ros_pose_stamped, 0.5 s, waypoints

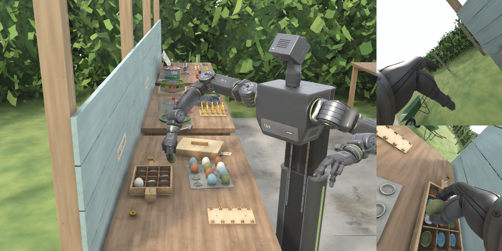R 387 -416 127, -1 0 -100, 85 52 0, 35, tips 13 15 105, 20 61 105, 5 62 105, -9 34 48, -18 34 43. L 420 399 322, 57 -5 -82, -81 8 -57, 81, tips 13 11 103, 20 -89 104, 5 -90 105, -8 -34 56, -18 -32 50. Base. Camera 1494 976 882, -62 -72 -32, -76 65 0
right_pose: {position: {x: 0.3869, y: -0.4161, z: 0.1272}, orientation: {x: -0.490, y: -0.872, z: 0.001, w: 0.003}}
right_gripper: {position: 0.0346}
right_thumb: {thumb_x: 0.0126, thumb_y: 0.0146, thumb_z: 0.1046}
right_index: {index_x: 0.0202, index_y: 0.0615, index_z: 0.1052}
right_middle: {middle_x: 0.0053, middle_y: 0.0623, middle_z: 0.1052}
right_ring: {ring_x: -0.0087, ring_y: 0.0345, ring_z: 0.0476}
right_little: {little_x: -0.0179, little_y: 0.0339, little_z: 0.0433}
left_pose: {position: {x: 0.4197, y: 0.3993, z: 0.3217}, orientation: {x: -0.642, y: 0.704, z: -0.223, w: 0.203}}
left_gripper: {position: 0.0806}
left_thumb: {thumb_x: 0.0127, thumb_y: 0.0106, thumb_z: 0.1032}
left_index: {index_x: 0.0197, index_y: -0.0890, index_z: 0.1043}
left_middle: {middle_x: 0.0055, middle_y: -0.0895, middle_z: 0.1052}
left_ring: {ring_x: -0.0083, ring_y: -0.0338, ring_z: 0.0556}
left_little: {little_x: -0.0178, little_y: -0.0323, little_z: 0.0505}
base: {forward: 0.0000, left: 0.0000, turn_left: 0.000}

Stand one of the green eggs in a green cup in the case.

right_pose: {position: {x: 0.4871, y: -0.5040, z: 0.1192}, orientation: {x: -0.656, y: -0.754, z: -0.001, w: -0.001}}
right_gripper: {position: 0.0199}
right_thumb: {thumb_x: 0.0135, thumb_y: 0.0300, thumb_z: 0.1018}
right_index: {index_x: 0.0188, index_y: 0.0539, index_z: 0.1039}
right_middle: {middle_x: 0.0051, middle_y: 0.0547, middle_z: 0.1028}
right_ring: {ring_x: -0.0084, ring_y: 0.0342, ring_z: 0.0481}
right_little: {little_x: -0.0175, little_y: 0.0339, little_z: 0.0433}
left_pose: {position: {x: 0.4197, y: 0.3992, z: 0.3217}, orientation: {x: -0.643, y: 0.704, z: -0.223, w: 0.203}}
left_thumb: {thumb_x: 0.0126, thumb_y: 0.0103, thumb_z: 0.1033}
left_index: {index_x: 0.0197, index_y: -0.0891, index_z: 0.1042}
left_middle: {middle_x: 0.0055, middle_y: -0.0896, middle_z: 0.1052}
left_little: {little_x: -0.0171, little_y: -0.0323, little_z: 0.0508}
